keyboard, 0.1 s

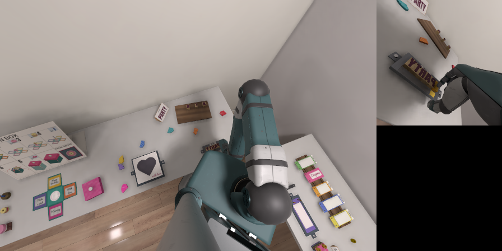R 223 946 215, 19 98 5, -18 -2 98, 24, tips 15 19 124, 15 74 126, 6 43 74. Base. Head 31 69. Camera 984, 0 93 36, 100 0 0

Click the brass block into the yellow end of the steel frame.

> r3 w3 q1 l1
